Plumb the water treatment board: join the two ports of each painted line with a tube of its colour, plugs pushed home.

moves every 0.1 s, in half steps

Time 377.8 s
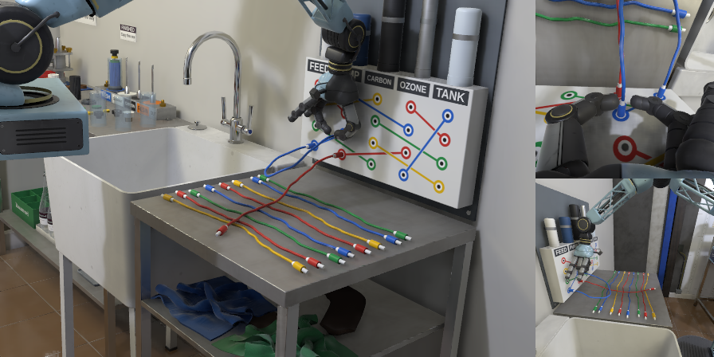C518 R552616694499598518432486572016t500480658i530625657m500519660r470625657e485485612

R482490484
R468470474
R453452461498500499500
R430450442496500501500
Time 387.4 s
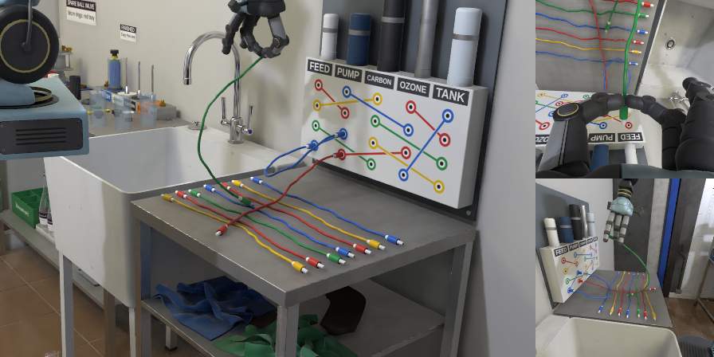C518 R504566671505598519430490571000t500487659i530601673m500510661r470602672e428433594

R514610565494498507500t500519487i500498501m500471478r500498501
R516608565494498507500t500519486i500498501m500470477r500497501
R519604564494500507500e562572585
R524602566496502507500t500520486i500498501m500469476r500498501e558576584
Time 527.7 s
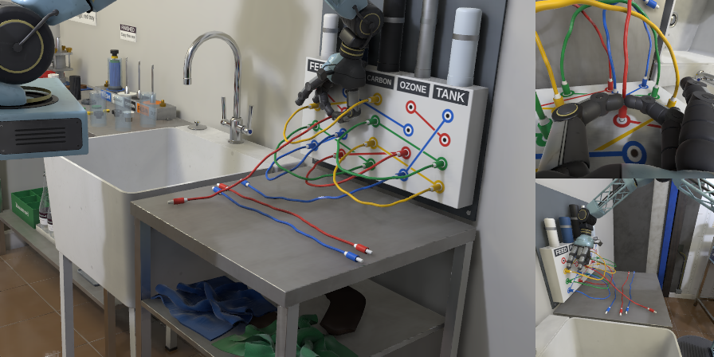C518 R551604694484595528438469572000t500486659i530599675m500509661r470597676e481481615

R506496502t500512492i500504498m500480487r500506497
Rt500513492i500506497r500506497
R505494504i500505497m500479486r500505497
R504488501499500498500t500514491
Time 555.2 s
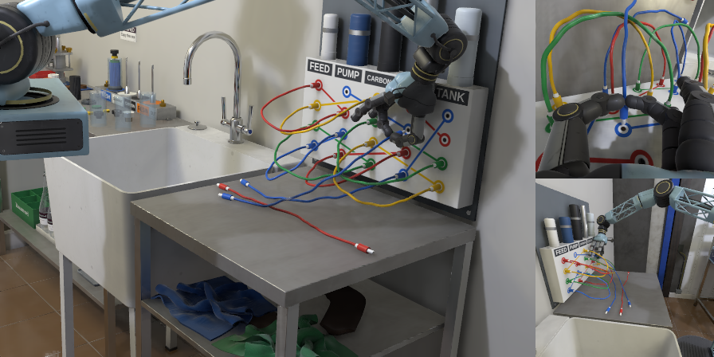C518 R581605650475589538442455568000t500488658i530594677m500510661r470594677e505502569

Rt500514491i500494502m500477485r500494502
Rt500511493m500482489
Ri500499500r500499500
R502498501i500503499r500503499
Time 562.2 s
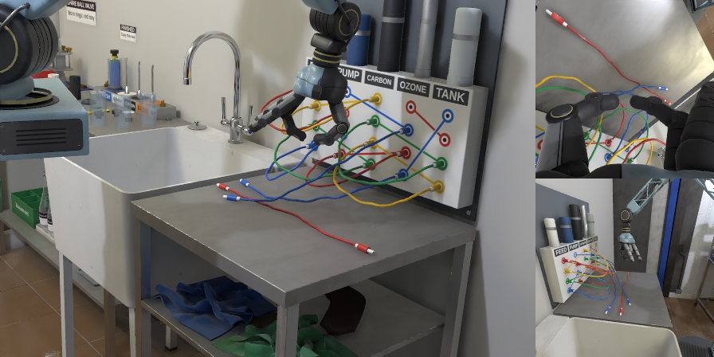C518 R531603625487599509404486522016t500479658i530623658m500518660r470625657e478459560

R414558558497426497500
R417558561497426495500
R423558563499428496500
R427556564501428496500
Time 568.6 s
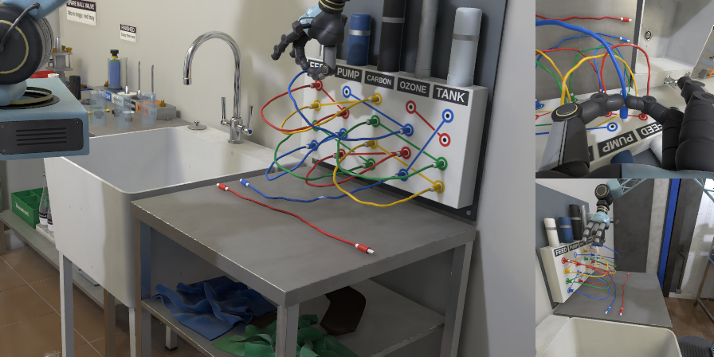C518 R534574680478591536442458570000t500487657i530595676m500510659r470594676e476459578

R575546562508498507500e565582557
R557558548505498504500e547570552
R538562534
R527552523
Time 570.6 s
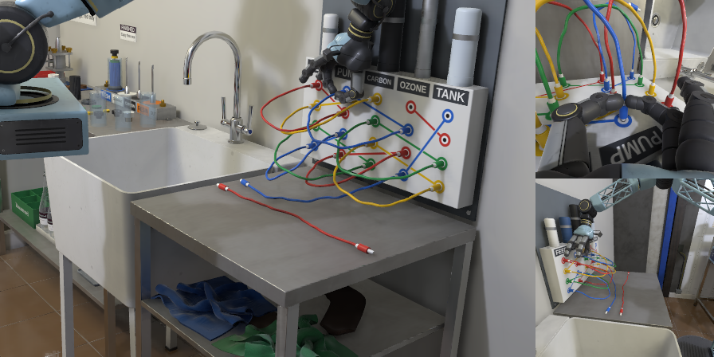C518 R551590694478591534441460570001t500486658i530594676m500510660r470595676e491482595

Rt500518488m500473480
Rt500520487m500470478
R503500503498500499500t500521485m500468475
Rt500521485
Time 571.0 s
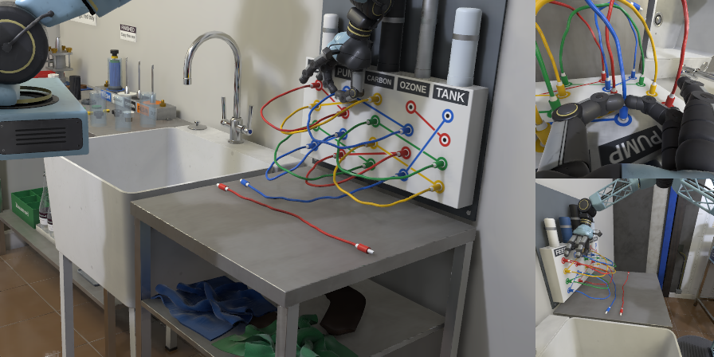C518 R551590694479592534440461570000t500487658i530594676m500510660r470595676e490482596

hold
R503492503501500496500t500519487i500501500m500470478
R503486503502500492500t500517488i500502499m500473481r500502499
R503484503505498491500t500515490i500504498m500476484r500504498
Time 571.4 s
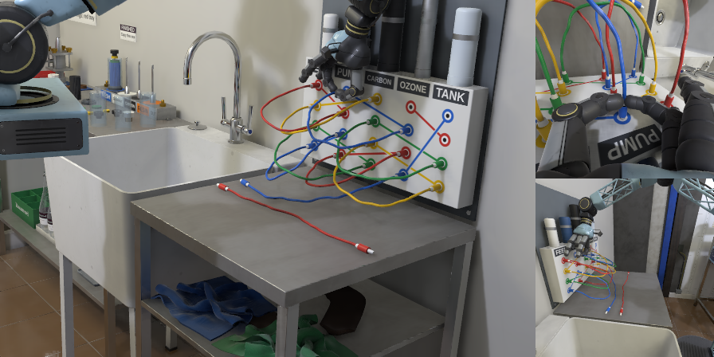C518 R551588694482592534439462570000t500486659i530596676m500509660r470595676e489480596

R507488506505496491500t500514491i500505497m500479487r500506497
R510490509509496490500i500507497r500507497
R513490512512494487500
R517488513510496488500t500514491i500505498m500481488r500504498
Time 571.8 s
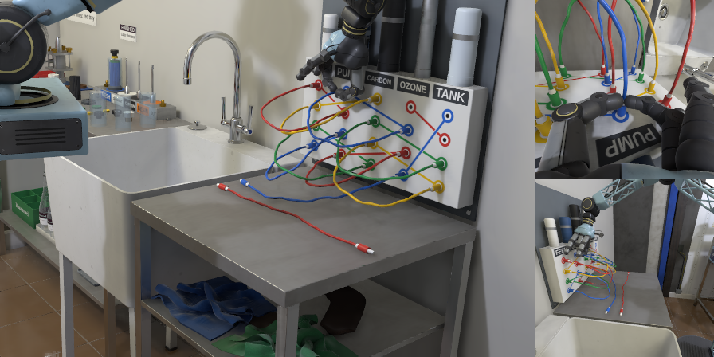C518 R551588694486591538435463566000t500486660i530603673m500509660r470603673e488478593

R522488517i500503498r500503498
hold
R515490513t500515490i500502498m500480487
R515492513t500516489i500501499m500479486
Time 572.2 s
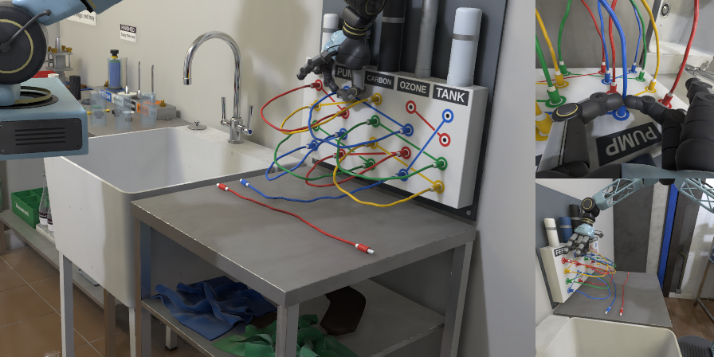C518 R552588695487591539434463565000t500485660i530606671m500509660r470605671e488478593

R515494513
R512496510501500498500t500517489i500499500m500478485
R507496504499500502500
R504496501497502503500t500517488i500499501m500476484r500499501
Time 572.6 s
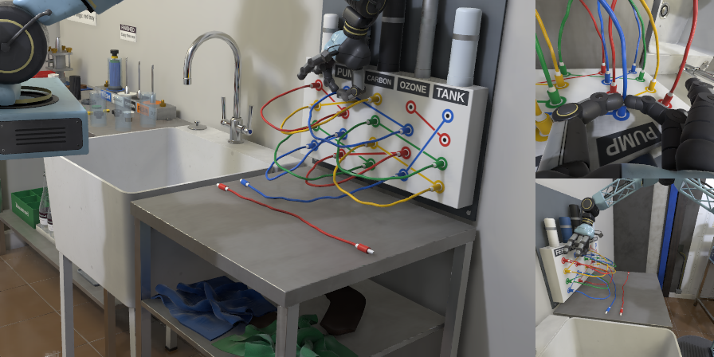C518 R552588695486591538435462566000t500486660i530605671m500509660r470606671e489478593

R501498498494504507500
R501498498494504505500t500518487i500498501m500475482r500498501
Ri500497501m500474482
Rt500518488i500497502m500473481r500498501
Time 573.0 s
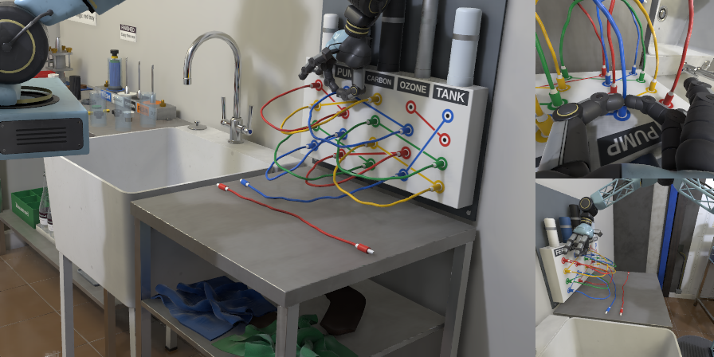C518 R552588695484592536437463568000t500487659i530602672m500509661r470605671e489479595

Ri500498501m500473480r500496502
Rt500519487r500497502
Rt500514490i500503498m500478484r500501499
Rt500504495i500513492m500493493r500508496
Rt500495499i500520487m500506498r500518488
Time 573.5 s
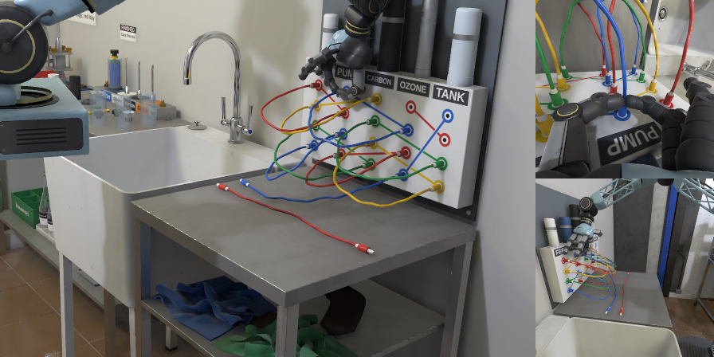C518 R553588695484592536437463568000t500487659i530605671m500510661r470606671e488479595

Rt500493499m500509499r500516488
R498498499500500500500t500492500i500511491m500509500r500513489
Rt500495500i500506495m500506501
Rt500498500m500502501
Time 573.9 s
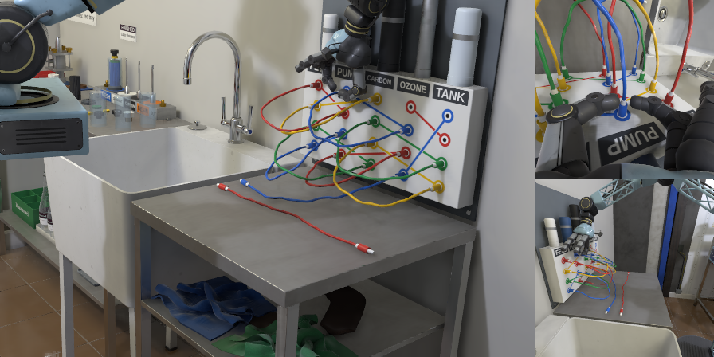C518 R552588695484592536437463568016t500480658i530622659m500518660r470623658e488479595

hold
R499500498m500499500
R495500494
R488496490
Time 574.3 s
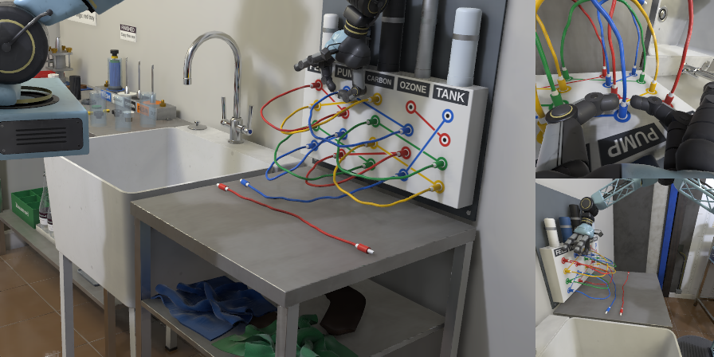C518 R552588694485592536437463568016t500479658i530624657m500518660r470625657e488478594

R481488486
R471466477
R465438469
R447428455494500498500e456434451
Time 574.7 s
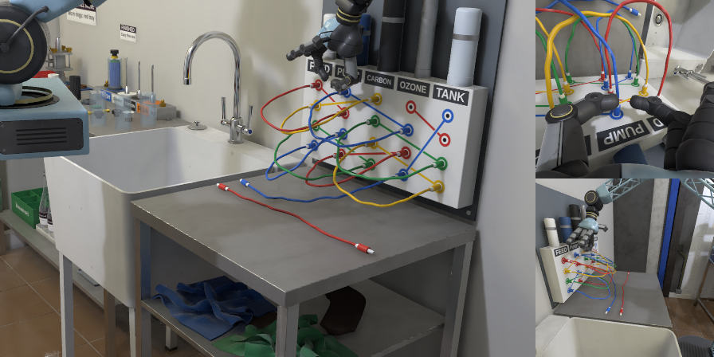C518 R545579688485592536437463569016t500479658i530624657m500518660r470625657e483470589

R428434441489498495500e452430436
R417456429485498494500e436424448
R413478420481502492500e419420470
R416502410481510494500
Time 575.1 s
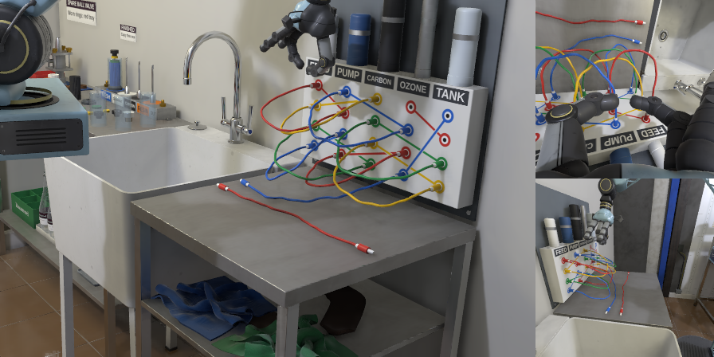C518 R527571672491596525436475573016t500479658i530624657m500518660r470625657e469453578

R428518399482520497500
R444534387486530498500
R458544383492538500500
R472552385494544500500
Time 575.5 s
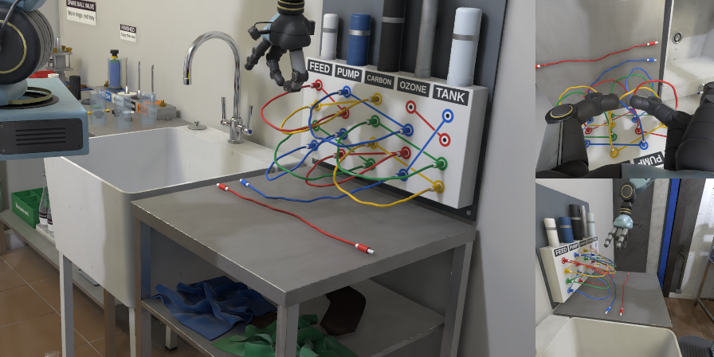C518 R515579648499598519456482588016t500479658i530624657m500518660r470625657e453441572

R486558387495550503500
R498564389495554503500
R510568390493556502500
R519572393493558502500
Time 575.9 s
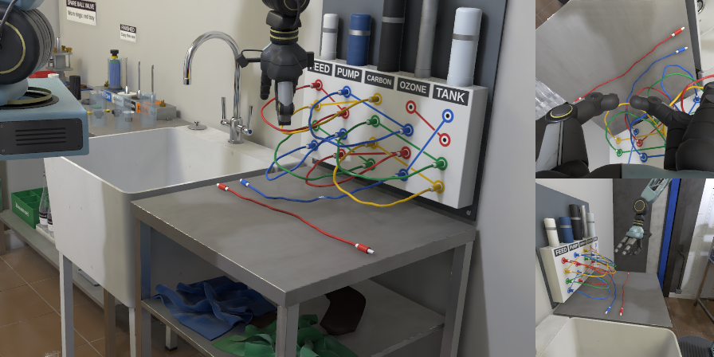C518 R516594623504599515497485599016t500479658i530624657m500518660r470625657e450439569

R528574398495560503500
R535574402496562501500
R539576403495564503500
R544576407495564503500
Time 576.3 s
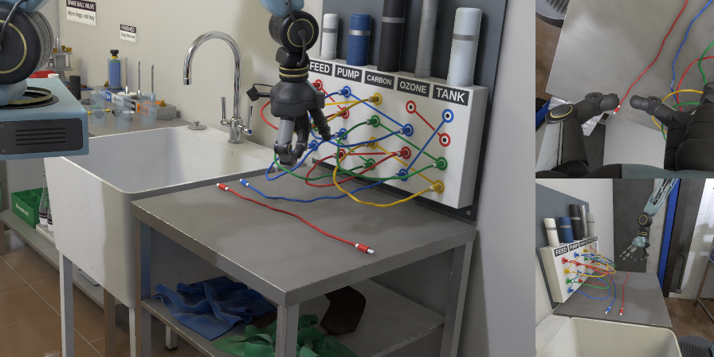C518 R524611601507599510544488589016t500479658i530624657m500518660r470625657e459444570

R550578408495564503500
R559578415495564503500
R569576422495564503500
R585566454497556503500
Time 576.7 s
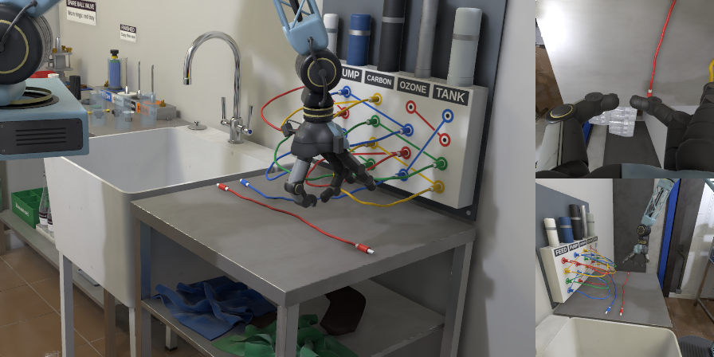C518 R535625585507600504577492563016t500479658i530624657m500518660r470625657e474456572

R599550496498540501500
R596532527498526499500
R579518542498514499500
R552506534
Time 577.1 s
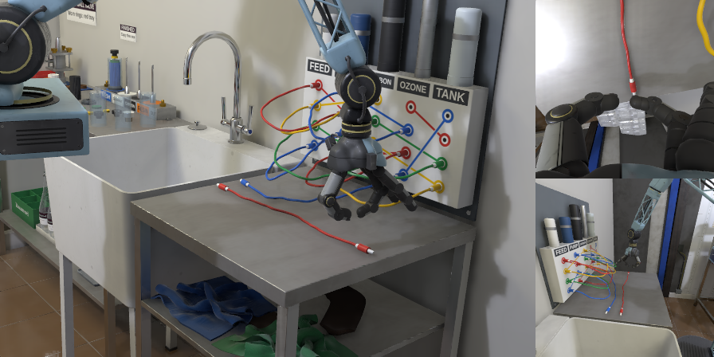C518 R554633587506600502590494543016t500479658i530624657m500518660r470625657e485469580

R524500518
hold
R499498502501500498500
R499500502
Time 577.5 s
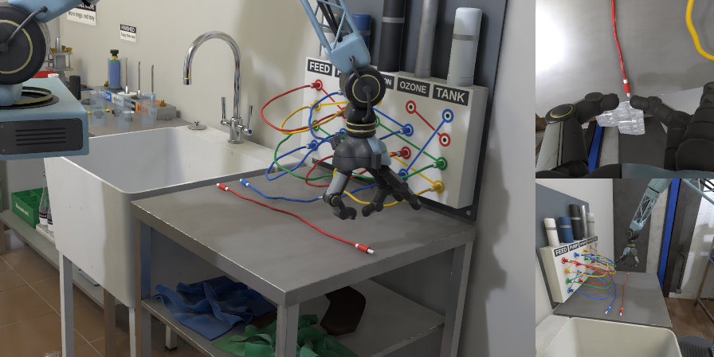C518 R557633589507600501590493543016t500479658i530624657m500518660r470625657e486470582

hold
R498514499501502498500
R496536501499504498500
R497550503499506498500
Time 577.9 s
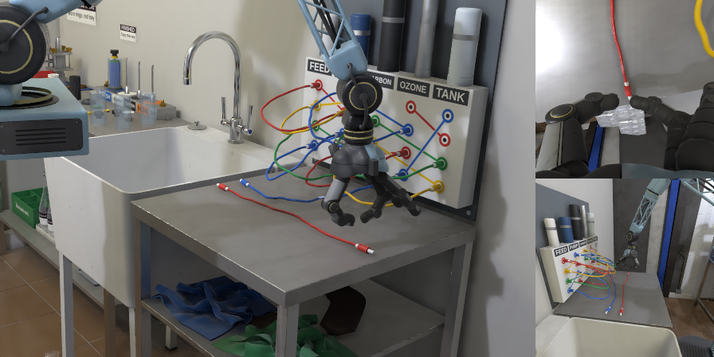C518 R557639589508600501591493542016t500479658i530624657m500518660r470625657e487472583

R502556509499506498500
R506550508499506498500
R506544508
R505536506500500500500
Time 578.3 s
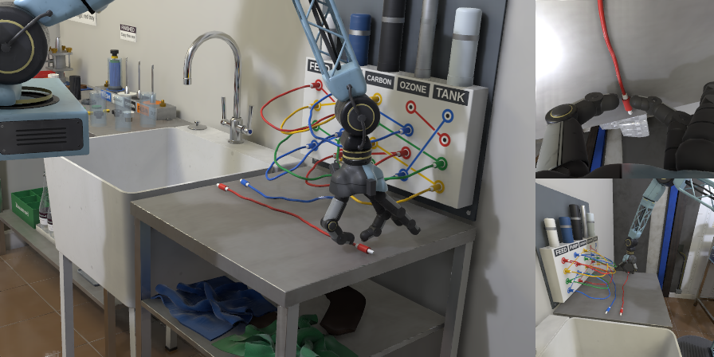C518 R558649591509600500592492538016t500479658i530624657m500518660r470625657e492480586

R501530502
R500520500
R500508500
Rt500500501
hold
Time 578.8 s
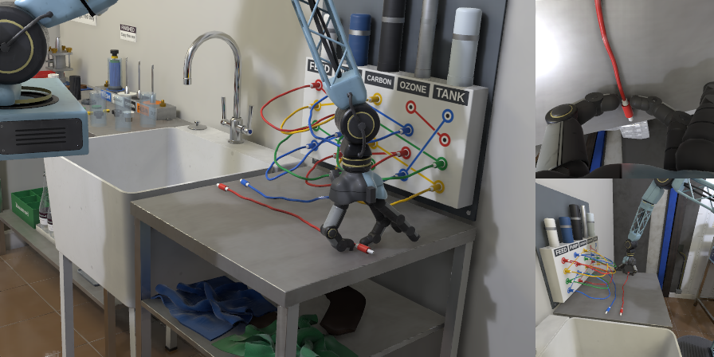C518 R558652591509600500592492539015t500480657i530624657m500518660r470625657e494484587

Rt500499501
Rt500503501m500496500
R501504498t500504501m500495500
Rm500495500
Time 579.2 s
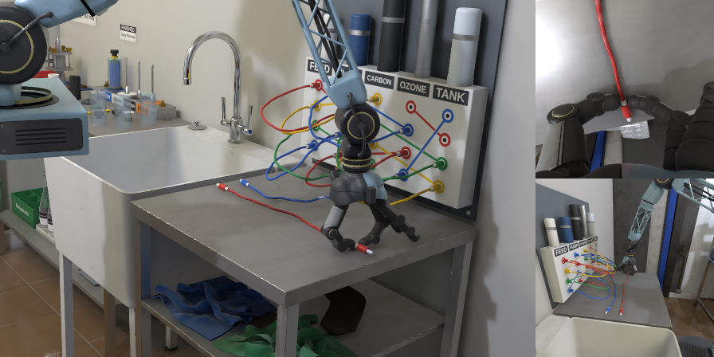C518 R558652591509600500592492539009t500483657i530624657m500515660r470625657e494484586

Rt500503501m500495500
Rt500502499i500499501m500493496r500499501
Rt500509495i500494505m500482488r500494505
R500498500t500518489i500493506m500471478r500493506
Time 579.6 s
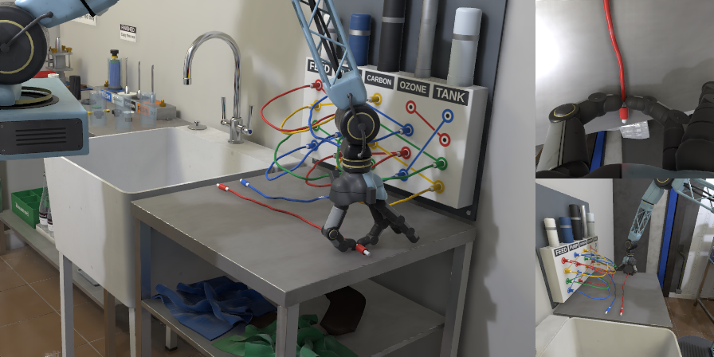C518 R558653591509600500592492539002t500485656i530621660m500510658r470622659e494484586

R500490500t500519489i500492506m500470478r500492506
R500480500i500492506r500492506
R500470500t500516491i500492506m500475483r500492506
R500460500t500513493i500492505m500478486r500492505
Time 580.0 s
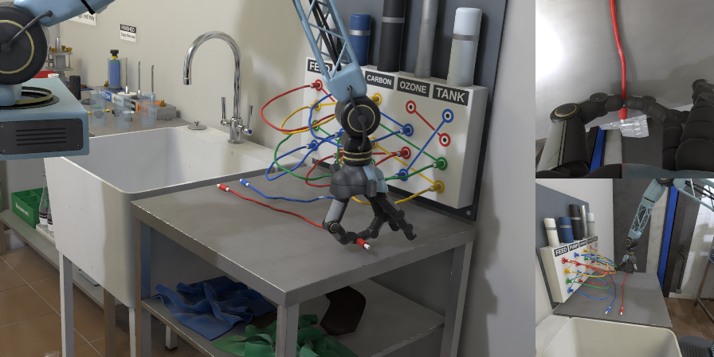C518 R558648591509600500592492539000t500486656i530612667m500509659r470612666e492481586

R500454500t500510495i500492505m500483490r500492505
R500462500t500508497i500492505m500487493r500492505
R498484499t500506498i500492505m500490495r500492505
R500498500t500504499i500494503m500493497
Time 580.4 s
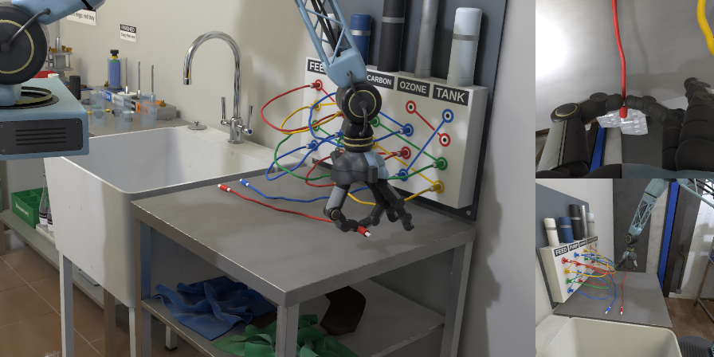C518 R558642591509600500592492539001t500486658i530602673m500510660r470603672e489476586

Rt500503499i500502499m500495498r500501499
Ri500508495r500507496
R497494497i500510494r500510494
R487476488i500508495m500494497r500508495
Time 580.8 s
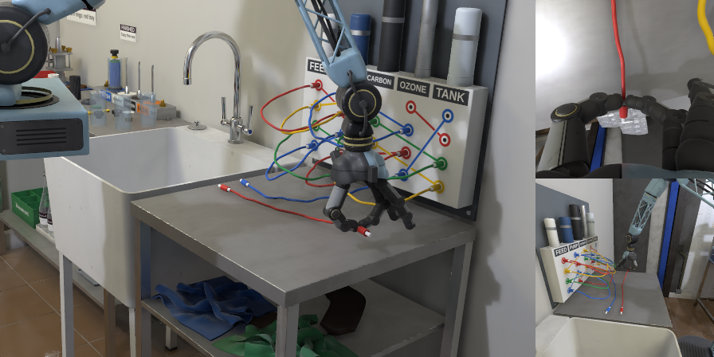C518 R557641590509600500592492539002t500485658i530609669m500510661r470609669e489475585

R473456477i500506496r500506496
R464436468501500498500
R456422464501494496500
R456410466503478497500i500502499r500502499
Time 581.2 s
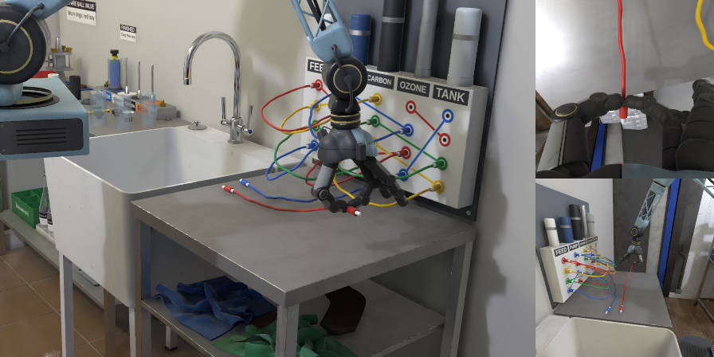C518 R549626584511599501590489542001t500485658i530613666m500510661r470613666e479463580

R462410472504460495500r500502499
R481430488504442493500i500502499r500502499e452450429
R499454504504432495500i500501499r500501499e476474428
R512466516504430495500i500502498m500494497r500501499
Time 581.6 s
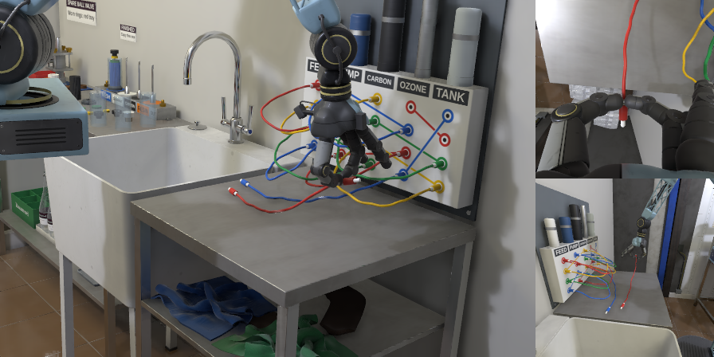C518 R546612582514599509562484577000t500486658i530616665m500509660r470616665e469451565

R520468518506430495500t500504497m500493496r500501499
R524468524509428497500i500500499r500500499
R531468528509428497500t500505497i500499501m500492495r500499501
R536468532511428497500i500498502m500491495
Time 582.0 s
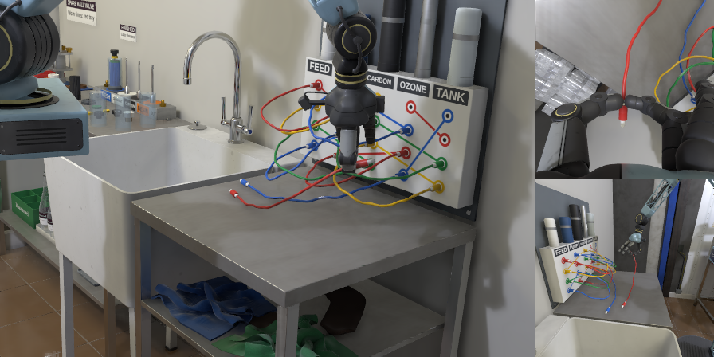C518 R551605588509597521513478597000t500486658i530616664m500509660r470616664e470453548

R539468537511428497500
R546468541511428499500t500506496i500498502m500490494r500498501
R555468548512430502500
R566472557512434503500t500508496i500500499m500488493
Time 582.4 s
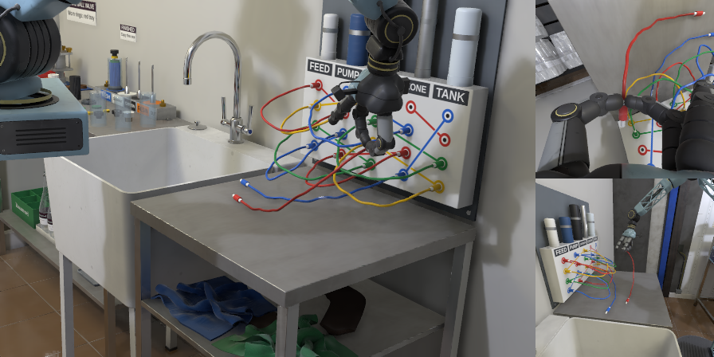C518 R562597598495595530461471587000t500486658i530615665m500509660r470614665e478463537

R577478565511440505500i500503498r500498501
R583492573512458508500t500508495i500502498m500487492
R585504573512476510500t500509495i500497502m500486491r500498502
R582512568510490509500i500497502m500485491r500498501
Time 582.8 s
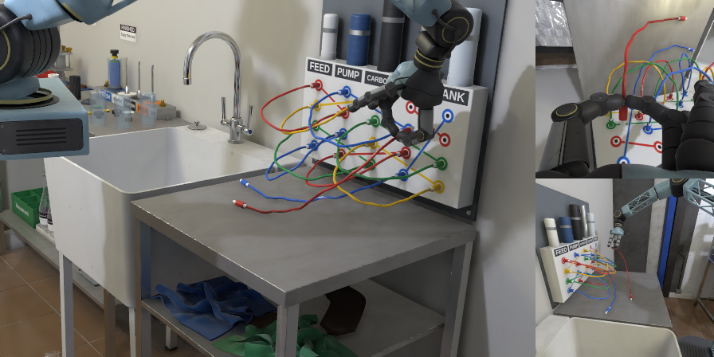C518 R579595613480592534440461570000t500486658i530614665m500509660r470612667e495484541

R577516565508498509500t500510494i500496503m500484490r500498502
R570522560506500508500i500496503r500498501
R561528554505500506500m500483489r500498501
R551530545504502501500
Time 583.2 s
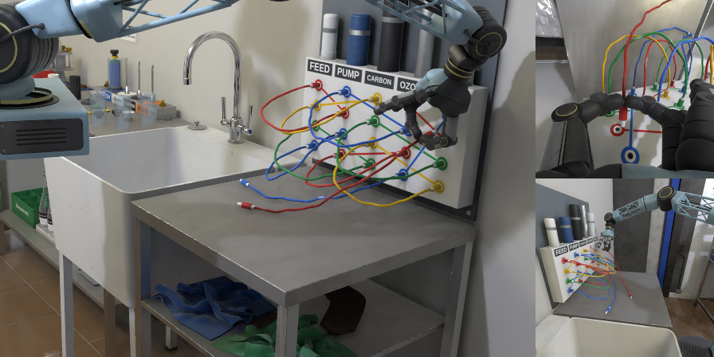C518 R594600625474589538442455568000t500486658i530610668m500509660r470609668e507506554

R536528534t500511493m500482488r500499501
R523522521
R510512509t500513492i500499500m500480487r500498501
hold
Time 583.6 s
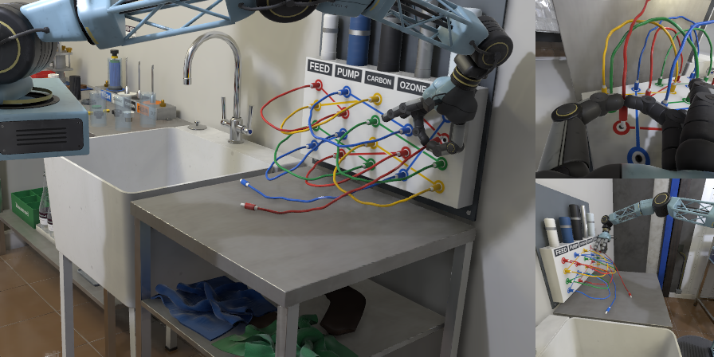C518 R598604629475589538442455568000t500486658i530609669m500509660r470608670e510515561

R500498500i500498501m500479486r500498501
Rt500514491i500497502m500478485r500498501
hold
R499502502t500515491i500497502m500476484r500498501
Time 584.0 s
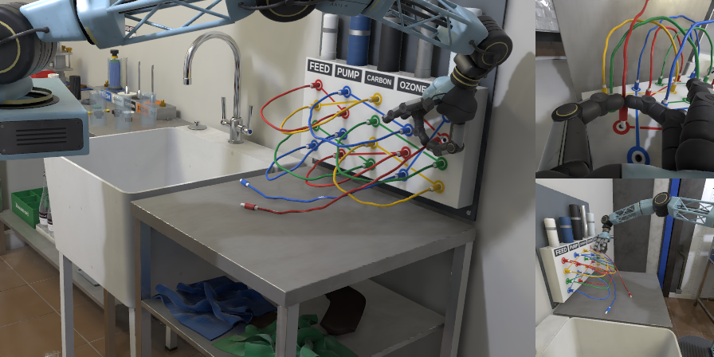C518 R598604629475589538442455568000t500486658i530606671m500509661r470606670e510515561

R505506506
R510512509t500516490i500498501m500475483r500498501
R511512512t500517489i500498501m500474481r500498502
R507506511
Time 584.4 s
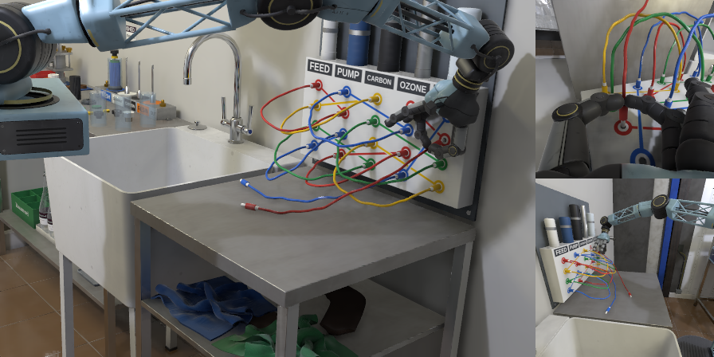C518 R600606631475589538442455568000t500487659i530604672m500509661r470604672e511519564

R503504509t500518488i500498501m500472480r500498501
R504502507498500499500
R508490502493500494500t500519487i500497501m500471478r500498501
R507478498490500491500
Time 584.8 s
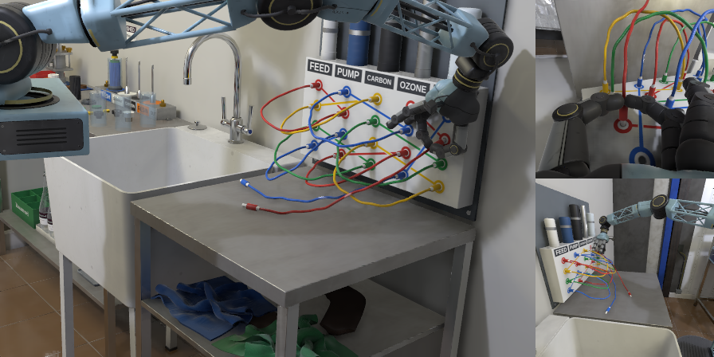C518 R601605631478591536441458569000t500487659i530601673m500509662r470602673e511519566

R505478497492500493500t500520486i500498501m500470476r500498501
hold
Rt500521485i500498501m500468475r500497501
hold
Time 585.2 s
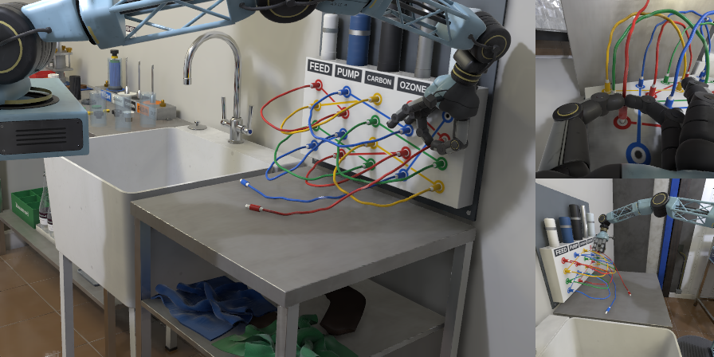C518 R601604631479592533441461571000t500487659i530599674m500509662r470599674e511516567

Rt500522484i500498501m500467473r500498501
R505490504501500498500
R506482502499500496500t500523483i500498501m500466471r500498501
R507482504502498492500
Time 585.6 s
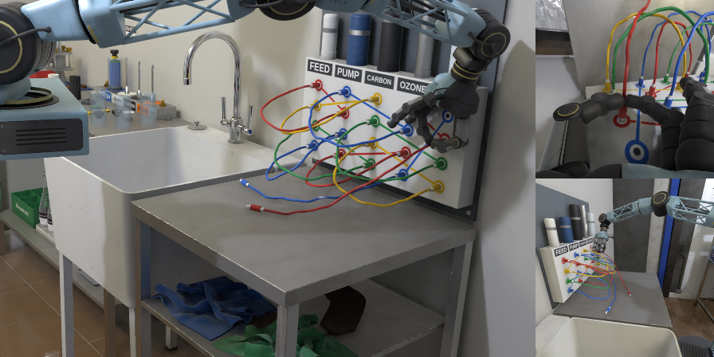C518 R601603631480592532440462571000t500487660i530598675m500509662r470597675e510515567

R510484509507498490500t500524482i500497501m500465470r500498501
R512490508510496486500
R516488511515494484500
R517490513512496487500
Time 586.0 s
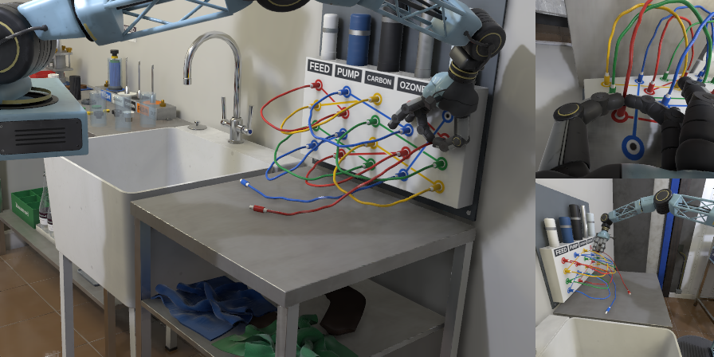C518 R602602631486591538435462566000t500487661i530595676m500509662r470596676e509511562

R520488516
R518492518
R514492517
R514496517
R514498515
